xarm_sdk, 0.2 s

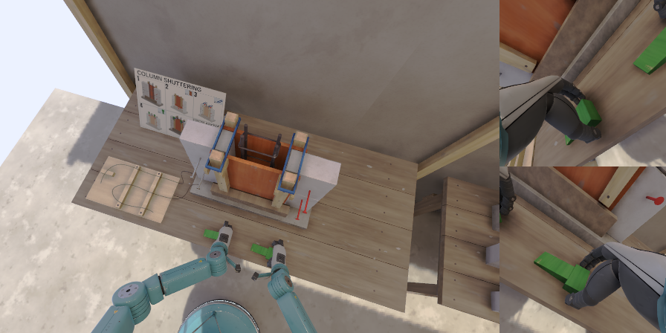R 514 -103 21, 1 16 -99, 100 -5 0, 64, tips 15 7 124, 21 87 126, 4 86 126. L 517 111 21, -1 16 -99, -100 -6 0, 66, tips 15 -6 125, 21 -88 126, 4 -86 125. Base. Camera 423 -6 1203, 35 9 -93, 30 -95 2
right.set_servo_cartesian([513.6, -102.9, 20.8, -179.9, -9.2, 87.3])
right.set_gripper_position(569)
right.move_thumb(15.0, 7.3, 124.4)
right.move_index(21.2, 87.0, 125.5)
right.move_middle(4.3, 86.3, 125.6)
left.set_servo_cartesian([517.0, 110.8, 20.7, -180.0, 9.2, -86.5])
left.set_gripper_position(586)
left.move_thumb(15.3, -6.1, 124.6)
left.move_index(20.7, -88.2, 125.7)
left.move_middle(4.2, -86.2, 125.5)
base.move(0.0, 0.0, 0.0)

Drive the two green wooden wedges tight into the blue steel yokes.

right.set_servo_cartesian([513.7, -103.1, 21.0, -179.9, -9.2, 87.3])
right.set_gripper_position(503)
right.move_thumb(14.9, 10.7, 124.4)
right.move_index(21.2, 83.0, 125.6)
right.move_middle(4.3, 81.3, 125.6)
left.set_servo_cartesian([517.1, 110.9, 20.8, -179.9, 9.2, -86.5])
left.set_gripper_position(526)
left.move_thumb(15.3, -10.1, 124.6)
left.move_index(20.7, -85.2, 125.7)
left.move_middle(4.2, -81.2, 125.5)
